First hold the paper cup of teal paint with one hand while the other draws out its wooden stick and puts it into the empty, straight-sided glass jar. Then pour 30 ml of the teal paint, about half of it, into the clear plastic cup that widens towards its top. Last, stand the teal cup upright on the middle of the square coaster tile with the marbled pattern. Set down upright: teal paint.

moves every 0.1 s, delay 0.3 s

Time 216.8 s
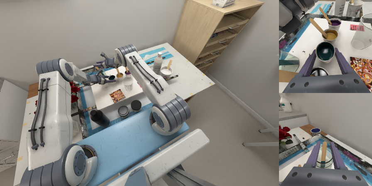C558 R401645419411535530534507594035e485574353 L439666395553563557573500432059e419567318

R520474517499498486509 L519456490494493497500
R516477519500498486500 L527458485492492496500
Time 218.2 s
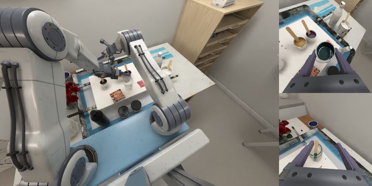C558 R412630426420554527532500595080e492558353 L476634375544575550590465473059e445526302

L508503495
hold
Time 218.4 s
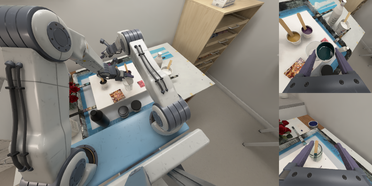C558 R412630427420554527532500595080e492558353 L482636371544576548590461480059e449525301

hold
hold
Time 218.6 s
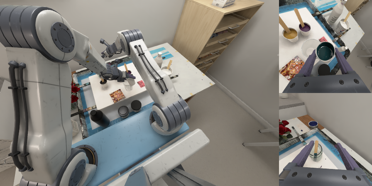C558 R412630426420554527532500595080e492558353 L484636370544577547590459484059e452525301

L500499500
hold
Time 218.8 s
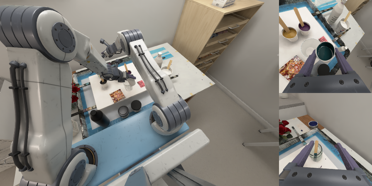C558 R412630426420554527532500595080e492558353 L485637369543577547590459484059e452525301

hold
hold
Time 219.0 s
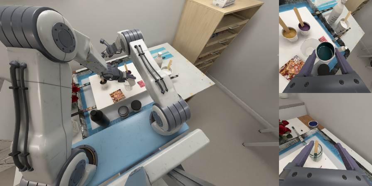C558 R412630426420554527532500595080e492558353 L485637369543577547590459484059e452525301

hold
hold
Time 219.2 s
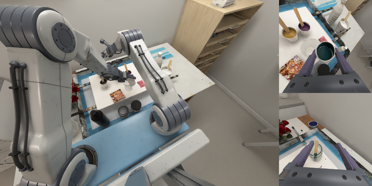C558 R412630426420554527532500595080e492558353 L485637369544577547590459484059e452525301

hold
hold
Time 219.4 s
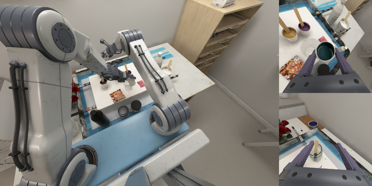C558 R412630426420554527532500595080e492558353 L485637369544577547590459484059e452525301

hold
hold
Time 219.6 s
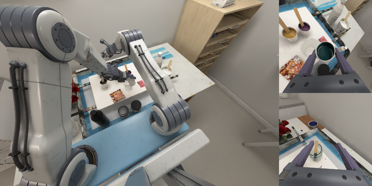C558 R412630426420554527532500595080e492558353 L485636369544577547590459484059e452525301

hold
hold
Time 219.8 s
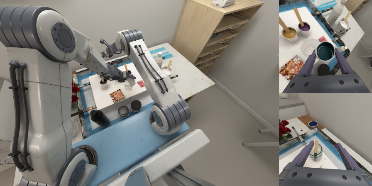C558 R412630426420554527532500595080e492558353 L485636369544577547590459484059e452525301

hold
L500500500499499499500
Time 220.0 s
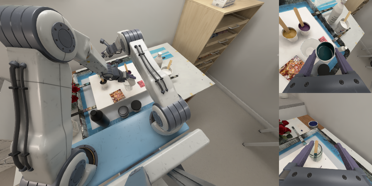C558 R412630426420554527532500595080e492558353 L485636369544577547590459484059e452525301

L502501502497494497500
L503503503494489494500
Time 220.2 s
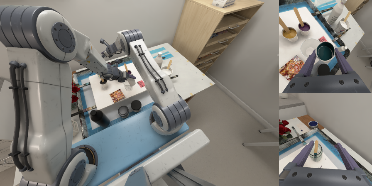C558 R412630426420554527532500595080e492558353 L485636369544577547590459484059e452525301

L504504504492486492500
L504504504491485490500
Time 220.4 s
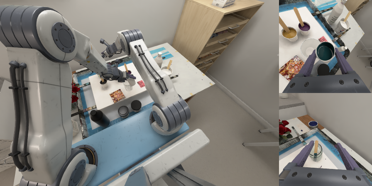C558 R412630426420554527532500595080e492558353 L485637369544577547590458485059e452525301

L503503505491484490500
L503503505492485489500
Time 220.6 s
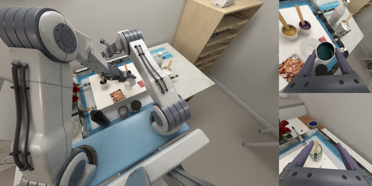C558 R412630426420554527532500595080e492558353 L485637370543577547589455493059e453526301

L502503504491489487500
L501503503490494485500
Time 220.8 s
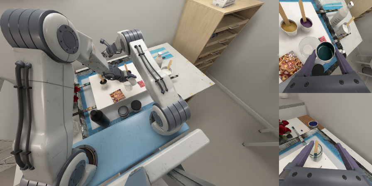C558 R412630426420554527532500595080e492558353 L486638371543577547586449503059e453527302

L499503502489498483500
L498502501489499483500
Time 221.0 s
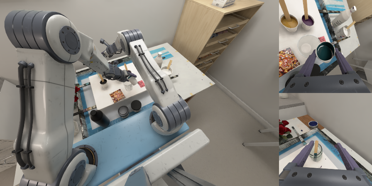C558 R412630426420554527532500595080e492558353 L486638372544576547582444513059e453527303

L498502500489500483500
L498500500490500484500
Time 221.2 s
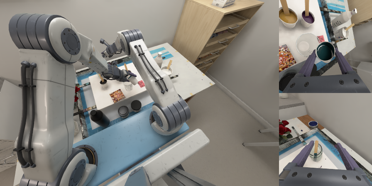C558 R412630426420554527532500595080e492558353 L487639372550575544576438519059e452529304

L499500500493500488500
hold
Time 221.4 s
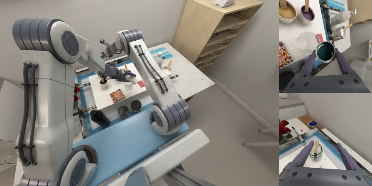C558 R412630426420554527532500595080e492558353 L486639373557572539569432524059e449532307

R500499500
hold
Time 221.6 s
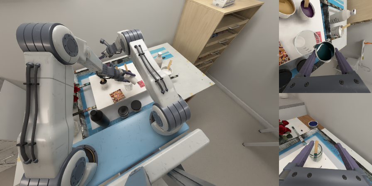C558 R412630426420554527532500595080e492558353 L486640373564569535563427528059e446534309

hold
hold
